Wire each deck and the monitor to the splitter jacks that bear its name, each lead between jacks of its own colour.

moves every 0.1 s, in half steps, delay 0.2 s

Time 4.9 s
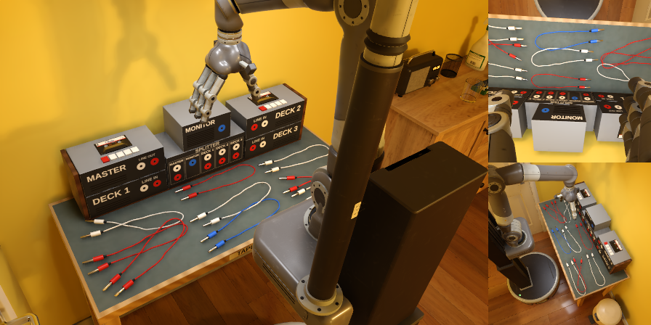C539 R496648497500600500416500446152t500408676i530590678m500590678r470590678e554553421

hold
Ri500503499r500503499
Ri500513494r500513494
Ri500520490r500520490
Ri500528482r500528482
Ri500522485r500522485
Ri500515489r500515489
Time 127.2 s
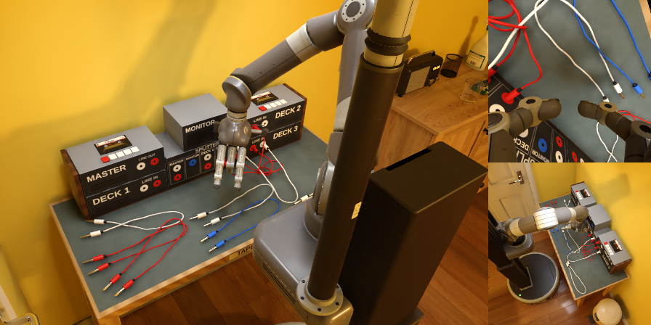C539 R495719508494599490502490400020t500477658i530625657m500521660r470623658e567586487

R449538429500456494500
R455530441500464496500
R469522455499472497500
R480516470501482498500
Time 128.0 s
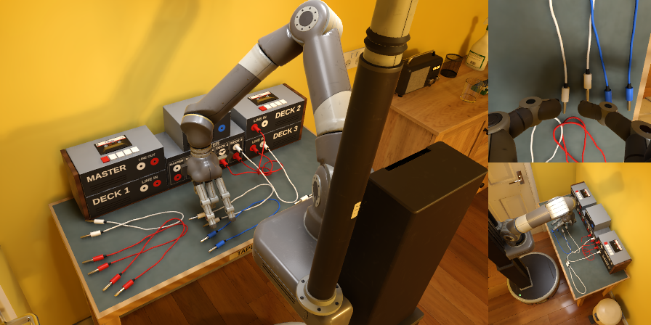C539 R480731486506599490547488413020t500477658i530625657m500521660r470623658e546593492

R500516500500502500500e498514510
R501532498500504500500
R501544498500504500500
R499550497500504500500
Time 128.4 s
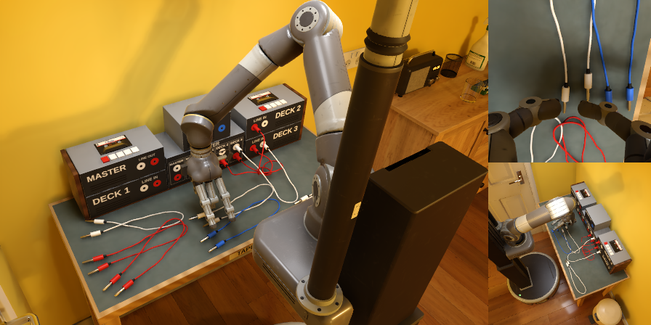C539 R480733486506599489546488412020t500477658i530625657m500521660r470623658e546595494

R498544499
R500534500
R502524501
R500516500
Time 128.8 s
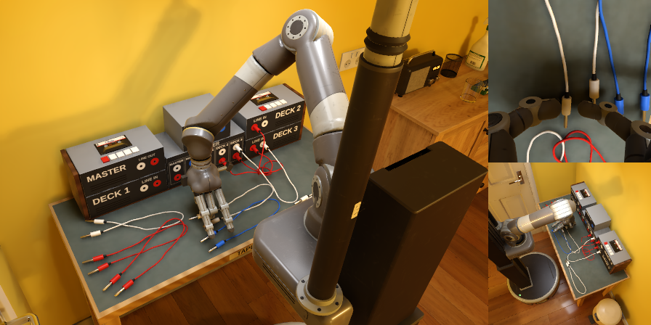C539 R480743486506599489544488411020t500477658i530625657m500521660r470623658e542601497

hold
hold
hold
Rt500505500m500495500r500502498
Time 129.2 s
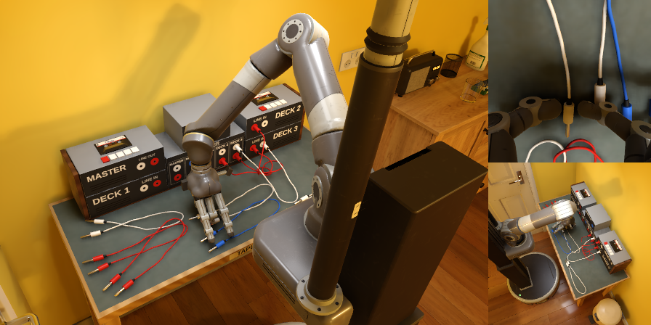C539 R480746486505599489544488411020t500477657i530625657m500520660r470623658e541603497

hold
Rm500495500
Rt500504500m500495500r500502498
Rm500495500
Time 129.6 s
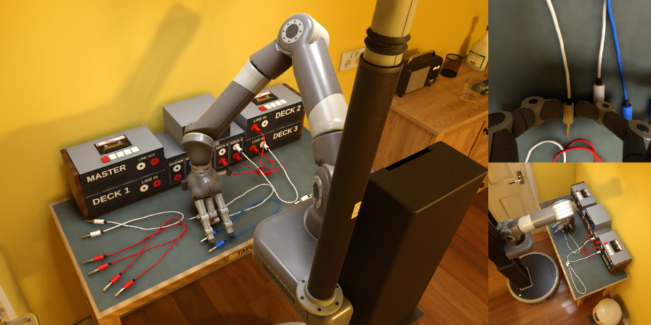C539 R480746486505599489544488411011t500481657i530625657m500516660r470623659e541603497

Rt500500501
Rt500502498i500499501m500495497r500502498
Rt500509494i500494505m500485490r500499501
Rt500512492i500493506m500481488r500496504
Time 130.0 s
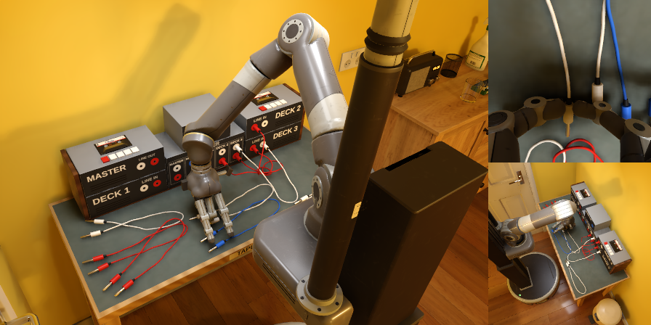C539 R480746486505599489544488411008t500482658i530625657m500513660r470622660e541603497

Rt500510494i500492506m500485491r500494505
R502500501t500511494i500492506m500483490r500494504
R502496501i500492506m500482489r500495504
R500488500t500512494i500492505m500481489r500496503
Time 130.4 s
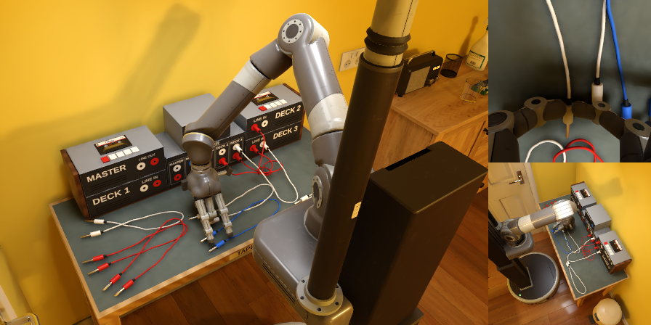C539 R480746486505599489544488411006t500484657i530616664m500513659r470616664e541603497

R498478499i500492505m500480489r500493505
R496466500500506500500t500509496i500492505m500484492r500494504
R488456502500514500500t500507497i500492505m500487493r500494504
R476460501502526501500t500507496i500492505r500495503
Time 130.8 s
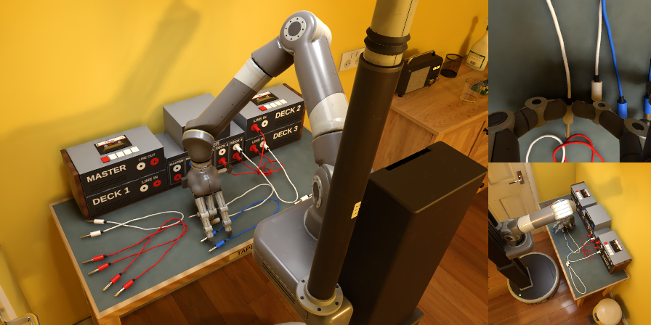C539 R479741486505599489542488410005t500484657i530607670m500512660r470610669e542599496

R461472501502542501500t500509495i500491504m500485491r500495503e489490491
R449482498502554501500t500510494i500493503m500483489e477498493
R442488500503562499500t500512493m500480487r500497502e468496489
R438488498503566499500t500514492m500478485r500497501
